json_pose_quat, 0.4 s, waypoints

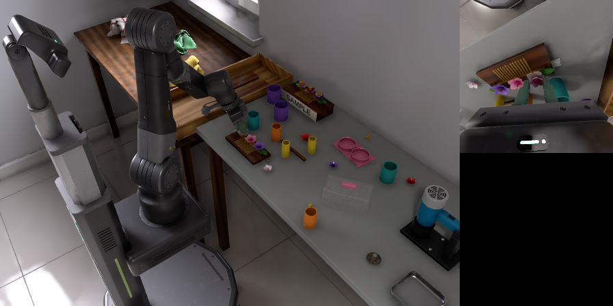R 444 75 57, 32 -11 -94, 31 95 0, 27. Base. Camera -240 -916 1068, 39 62 -69, 82 -57 -5
{"arm": {"position": [0.444, 0.075, 0.057], "rotation": [0.167, 0.157, 0.973, -0.027], "gripper": 0.027}, "base": [0.000, 0.000, 0.000]}

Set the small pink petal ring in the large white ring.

{"arm": {"position": [0.444, 0.075, 0.053], "gripper": 0.021}}
